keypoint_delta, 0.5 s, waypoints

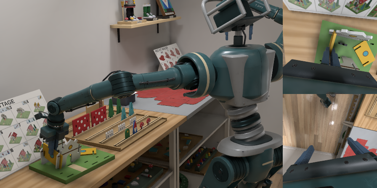R 505 252 2026, 0 100 1, -100 0 8, 110. L -385 620 1452, -21 96 16, 61 1 79, 6. Base. Camera 1510, -1 26 97, 100 3 0

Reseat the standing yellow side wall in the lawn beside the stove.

L499496502498502492505502501 B500500500
